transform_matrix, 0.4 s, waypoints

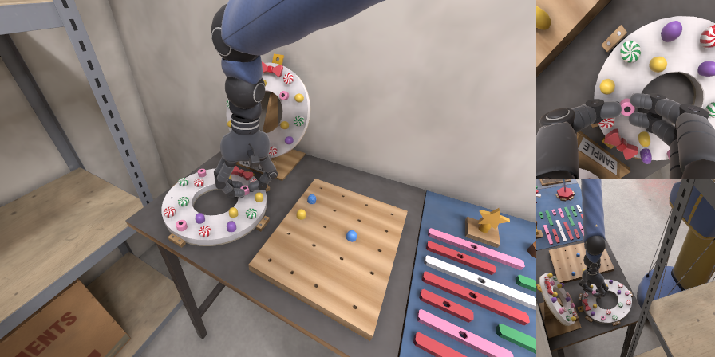R 782 130 832, -2 5 -100, -64 76 5, 11, tips 0 -18 158, 15 16 160, -15 16 160. Base. Camera 366 -138 1263, 70 34 -62, 43 -90 -1
matrix: -0.764 -0.645 -0.025 0.782 -0.645 0.762 0.050 0.130 -0.014 0.054 -0.998 0.832; gripper: 0.011; thumb: 0.000 -0.018 0.158; index: 0.015 0.016 0.160; middle: -0.015 0.016 0.160
base: 0.000 0.000 0.000

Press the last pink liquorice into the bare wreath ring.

matrix: -0.771 -0.637 -0.016 0.782 -0.637 0.770 0.041 0.130 -0.014 0.042 -0.999 0.814; gripper: 0.000; thumb: 0.000 -0.002 0.149; index: 0.015 0.000 0.151; middle: -0.015 0.001 0.152
